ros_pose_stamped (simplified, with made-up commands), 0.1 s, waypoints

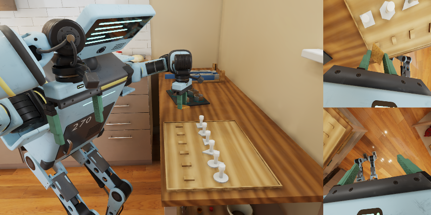R 378 -261 296, 0 0 -100, 0 -100 0, 110. L 372 330 128, 1 0 -100, -5 -100 0, 34. Base. Camera 784 -570 549, -46 79 -40, 87 50 -2
right_pose: {position: {x: 0.3781, y: -0.2608, z: 0.2959}, orientation: {x: -1.000, y: 0.001, z: 0.000, w: 0.001}}
right_gripper: {position: 0.1100}
left_pose: {position: {x: 0.3716, y: 0.3304, z: 0.1276}, orientation: {x: 1.000, y: -0.023, z: 0.003, w: 0.001}}
left_gripper: {position: 0.0341}
base: {forward: 0.0000, left: 0.0000, turn_left: 0.000}

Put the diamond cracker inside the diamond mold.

right_pose: {position: {x: 0.3784, y: -0.2604, z: 0.2949}, orientation: {x: -1.000, y: 0.001, z: 0.000, w: 0.001}}
left_pose: {position: {x: 0.3587, y: 0.3524, z: 0.1278}, orientation: {x: 1.000, y: -0.020, z: 0.002, w: 0.000}}
left_gripper: {position: 0.0329}
base: {forward: 0.0006, left: -0.0001, turn_left: 0.000}
